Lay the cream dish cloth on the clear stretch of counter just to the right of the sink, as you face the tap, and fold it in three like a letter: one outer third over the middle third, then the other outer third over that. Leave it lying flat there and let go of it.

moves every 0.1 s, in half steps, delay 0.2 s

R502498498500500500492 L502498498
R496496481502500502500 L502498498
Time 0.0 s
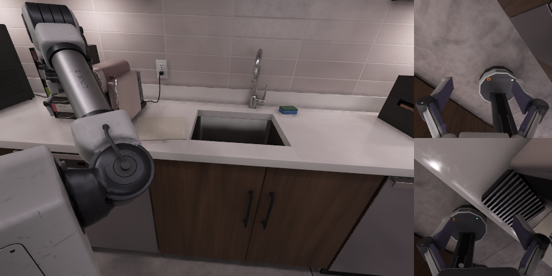C530 R363579433500600500576500565096e414503375 L269570352500600500576500565096e321501293

R489494458503500504485
R494490435504500502500
R508488424502500500489
R530490423498502498500
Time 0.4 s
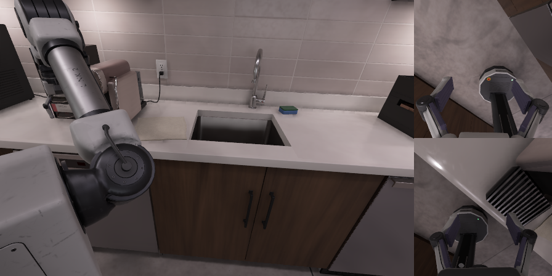C530 R362578426498600502576500565078e413498369 L269570352500600500576500565096e321501293

R554494428494506497496
R571500431493512495500
R581504432493514495500
R592508441493516495500
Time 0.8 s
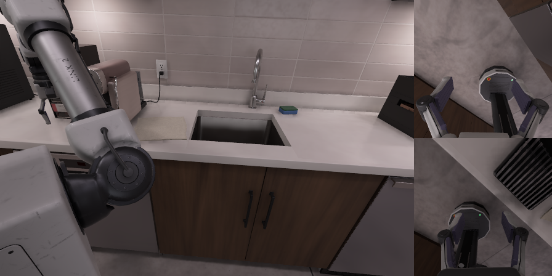C530 R371577412500600500578500562065e418487358 L269570352500600500576500565096e321501293

R600512460493518495500
R607516482493518495500
R611520500493518495500
R608520520494520497500
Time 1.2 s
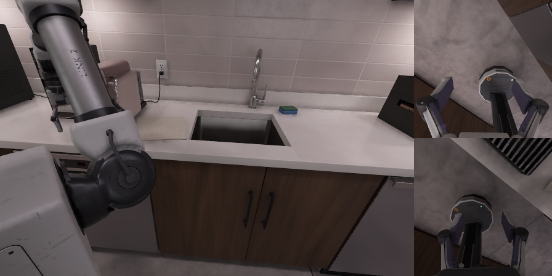C530 R390580403502600496585500553065e432479357 L269570352500600500576500565096e321501293

R604522538496520498500
R598522553498520498500
R595522561499518496500
R592522566499518496500
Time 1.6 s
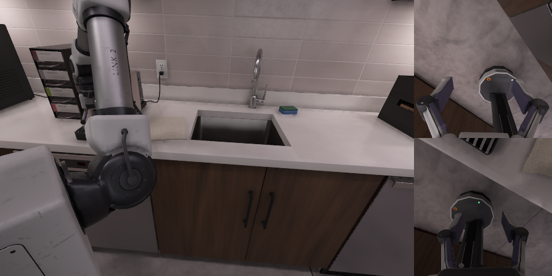C530 R411584410502600492591502541065e455481370 L269570352500600500576500565096e321501293

R590522568497518496500
R586522571497518496500
R581524573497516494500
R564524583501516496500
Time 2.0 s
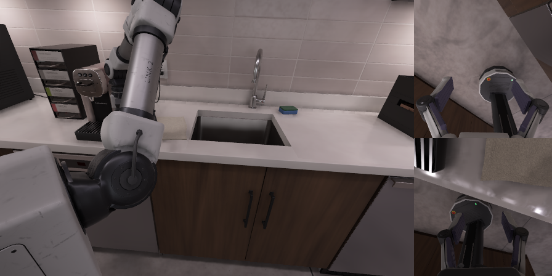C530 R428589423501599488596502529065e476492383 L270570352500600500576500565096e321501293

R542524594504516497500
R521524600510516497500
R509524602512512500500
R502522597514508500500
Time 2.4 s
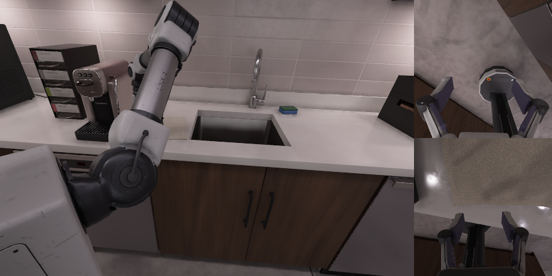C530 R438594442501599489598501518065e479502391 L270570352500600500576500565096e320501293

R498522595518504500500
R495520584520502503500
R493516572522500503500
R495510552518500502500
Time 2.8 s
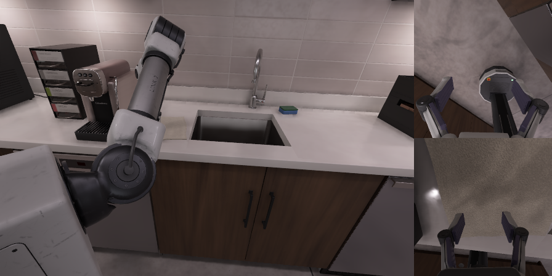C530 R437599461500600499599501515065e470509397 L269570352500600500576500565096e321501293

R497502524
hold
hold
hold
